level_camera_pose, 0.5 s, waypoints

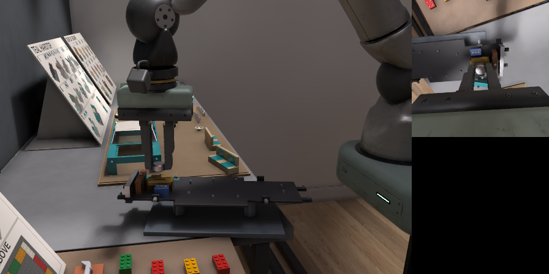R -77 219 571, 0 100 0, -100 0 3, 21. Base. Camera 323, 0 30 95, 100 0 0
R481555393500600500400500503021 B500500500

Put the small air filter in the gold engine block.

R481558393500600500400500503000
